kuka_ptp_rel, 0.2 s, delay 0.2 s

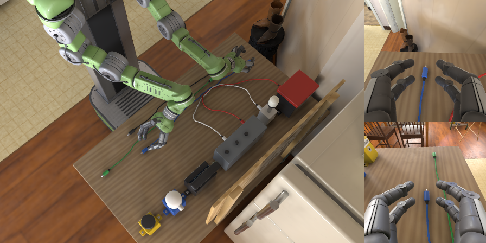R joints -23 -3 72 26 70 143 -47, 517 -222 72, 1 -81 -58, -100 -1 0, 40, tips 18 -28 147, 18 28 146, -18 28 147, -18 -28 146. L joints -4 -9 63 49 80 126 -52, 515 372 72, -1 81 -58, 100 1 0, 40, tips 18 28 147, 18 -28 147, -18 -28 147, -18 28 147. Torso joints 639. Base. Camera 982 -426 1469, -29 25 -92, 68 74 -2

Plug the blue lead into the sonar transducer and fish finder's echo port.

R: PTP_REL {A1 -0.07, A2 0.06, A3 -1.39, A4 0.61, A5 0.80, A6 -0.76, A7 1.22}
R: GRIP(22.0)
R: SET_thumb({thumb_x -0.1, thumb_y 11.1, thumb_z -0.2})
R: SET_index({index_x 0.0, index_y -11.3, index_z -0.2})
R: SET_middle({middle_x 0.0, middle_y -11.1, middle_z 0.1})
R: SET_ring({ring_x 0.0, ring_y 11.3, ring_z 0.1})
L: PTP_REL {A1 0.29, A2 -0.59, A3 -0.95, A4 0.98, A5 1.53, A6 -2.09, A7 0.96}
L: GRIP(19.9)
L: SET_thumb({thumb_x -0.5, thumb_y -13.7, thumb_z 0.1})
L: SET_index({index_x 0.0, index_y 11.7, index_z 0.1})
L: SET_middle({middle_x 0.0, middle_y 11.9, middle_z -0.1})
L: SET_ring({ring_x 0.0, ring_y -12.6, ring_z -0.1})
